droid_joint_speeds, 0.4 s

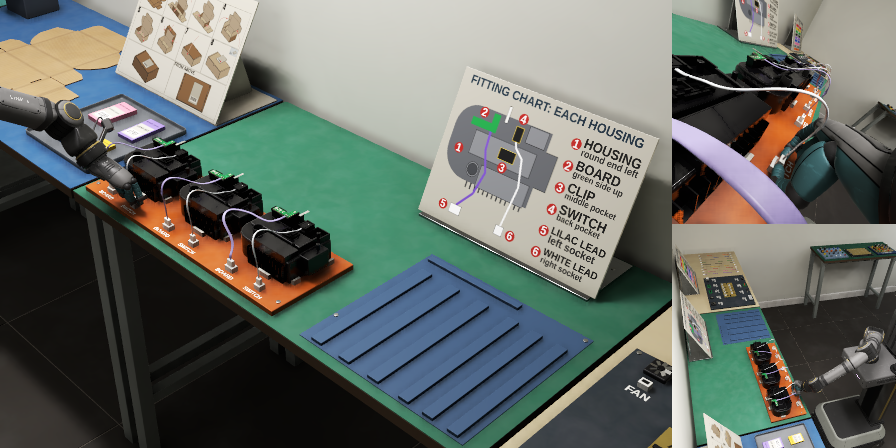R joints -52 69 -44 74 -2 52 124, 574 94 21, 28 -3 -96, 4 -100 4, 4, tips 16 27 90, 15 49 92, 6 38 53. Torso joints 551. Base. Camera -292 -1432 1079, 57 61 -55, 73 -69 -1

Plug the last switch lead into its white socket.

[0.00, 0.00, 0.00, 0.00, 0.00, 0.00, 0.00, 0.85, -0.005, -0.006, 0.000, -0.003, 0.019, -0.002, 0.000, -0.001, 0.014, 0.000, 0.000, 0.000, 0.000]
